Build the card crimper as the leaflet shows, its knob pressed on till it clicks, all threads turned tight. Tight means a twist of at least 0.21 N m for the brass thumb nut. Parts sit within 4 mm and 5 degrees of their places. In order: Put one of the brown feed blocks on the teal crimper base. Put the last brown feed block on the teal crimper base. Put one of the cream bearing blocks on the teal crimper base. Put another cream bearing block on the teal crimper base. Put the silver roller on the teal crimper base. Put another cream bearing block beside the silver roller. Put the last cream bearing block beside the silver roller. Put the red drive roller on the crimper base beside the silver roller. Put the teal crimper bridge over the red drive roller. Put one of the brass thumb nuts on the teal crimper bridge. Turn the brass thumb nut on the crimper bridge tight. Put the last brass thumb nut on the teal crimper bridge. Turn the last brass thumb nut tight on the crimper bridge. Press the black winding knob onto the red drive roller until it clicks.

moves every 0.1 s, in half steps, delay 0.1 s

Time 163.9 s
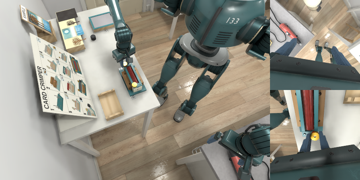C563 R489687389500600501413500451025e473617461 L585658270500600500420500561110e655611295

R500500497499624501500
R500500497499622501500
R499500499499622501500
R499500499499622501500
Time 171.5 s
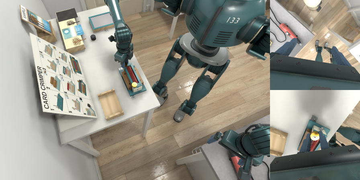C563 R490687388500600500557500582025e473618461 L585658270500600500420500561110e655611295

R499498499499574501500
hold
hold
hold
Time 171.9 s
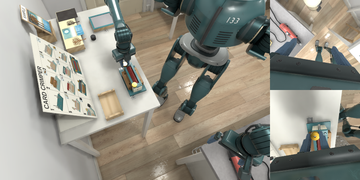C563 R489687388500600500587500550025e473618461 L585658270500600500420500561110e655611295

R499498499499450501510
R499498499500400503500
R501500501501378501500
R501502501501378501500
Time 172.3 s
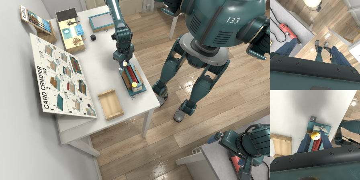C563 R489686388499600500555500583035e473618461 L585658270500600500420500561110e655611295

R501502501501378499500e500494500 Le501500501
R500500500501378499500
R499498499500378500500
R500500500500378500500
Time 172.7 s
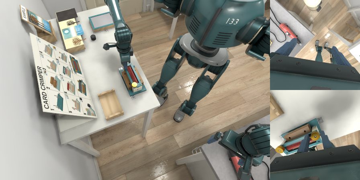C563 R489686388500600500470500595035e473618461 L585658270500600500420500561110e655611295

R501502501500376500500e501496501
R500500500501376501500
R500500500501378501500
R500500500500380500500
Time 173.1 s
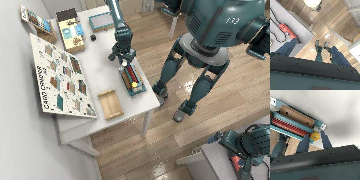C563 R489686388499600500407499536035e473617461 L585658270500600500420500561110e655611295

R500500500501378499500e500494500 Le500502500
R500500500501378499500
R500500500500376500500
R500500500500376500500
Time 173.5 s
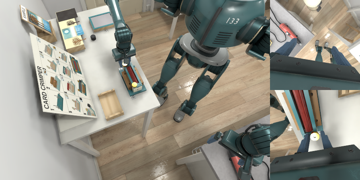C563 R489687388500600500413500450035e473617460 L585658270500600500420500561110e655611295

R500500500501378501500
R500500500501378501500e500494497
R500500500500378500500
R500500500501378499500
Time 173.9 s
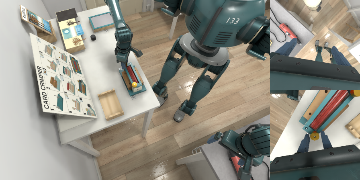C563 R489686388499600500485500401035e473617460 L585658270500600500420500561110e655611295

R499500501503378500500
R500500500501378501500e501496499
R500500500500378500500
R500500500501378499500
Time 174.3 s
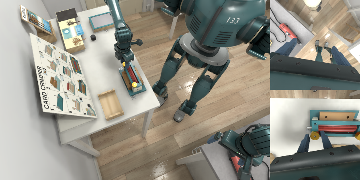C563 R489687388499600500568501427035e473616460 L585658270500600500420500561110e655611295

R500500500501378499500
R500500500500386500500e501496499
R500500500500428500500
R500500500500472500500
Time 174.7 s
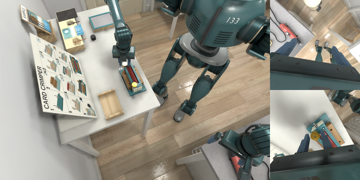C563 R489687388500600500600500501035e473616461 L585658270500600500420500561110e655611295

R500500500
hold
R500500500500508500485
R500500500499550501500
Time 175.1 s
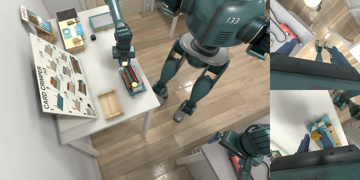C563 R489686388500600500600500505035e473616460 L585658270500600500420500561110e655610295

R500500500499596501500
R500500500500618500500
R500500500500622500500e500496497 Le500502500
R500500500500622500500
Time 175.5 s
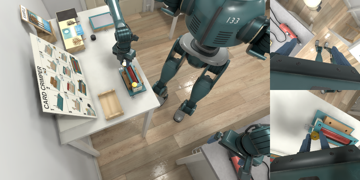C563 R489687388500600500581500442027e473617461 L585658270500600500420500561110e655611295

R500500500500618500490
R500500500499590499500
R500500500499558501500
R500500500499544501500
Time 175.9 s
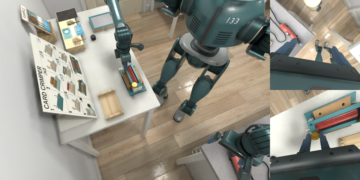C563 R489687388500600500521500402027e473617460 L585658270500600500420500561110e655611295

R500500500500540500500
R500500500499540499500
R501500499500546500500e500496500
R501500499500574500500
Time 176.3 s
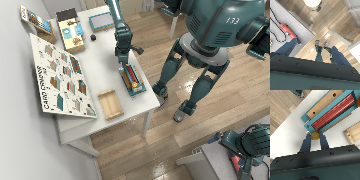C563 R489687388499600500490500400026e473617461 L585658270500600500420500561110e655611295

R501500499499602499500
R500500497497618500500e501500501
R500500497497622500500
R500500497497622500500
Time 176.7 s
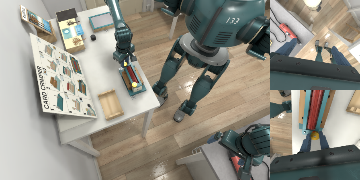C563 R489687389500600501425500434025e473617461 L585658270500600500420500561110e655611295

R500500497499622501500
R500500497499622501500e500496500 Le500502500
R499500499499616501500
R499500499499590501500
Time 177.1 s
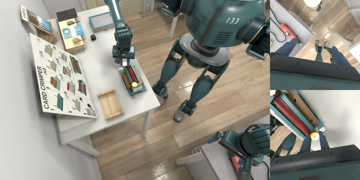C563 R489687389500600501401500516025e473617460 L585658270500600500420500561110e655611295

R499500499499560501500
R499500499499544501500
R499498499499540501500
R499498499499540501500
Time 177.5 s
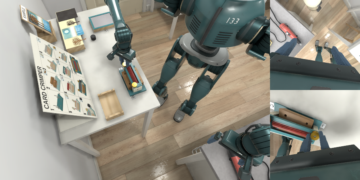C563 R490687389500600501418500557025e473617461 L585658270500600500420500561110e655611295

R499498499499546501500
R499498499499574501500
R499498499499604501500e499498501
R499498499499620501500
